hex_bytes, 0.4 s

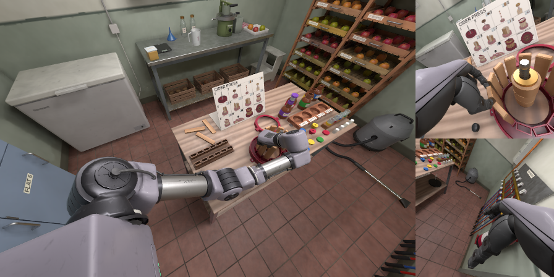R 427 287 -374, 0 100 0, 91 0 42, 96, tips 15 -12 123, 26 105 124, 5 106 125, -16 106 122, -40 102 103. L 310 622 417, 15 98 11, 61 -1 -79, 14, tips 15 -26 124, 22 -65 125, 5 -44 63, -12 -43 56, -28 -40 51. Base. Head 65 54. Camera 789, 0 81 59, 100 0 0

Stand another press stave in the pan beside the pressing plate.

800800800800800800000800800800800800800800800800800800800800800800800800800800800800CC57E48BB81B808751821800800800800800800800800800800800800800800
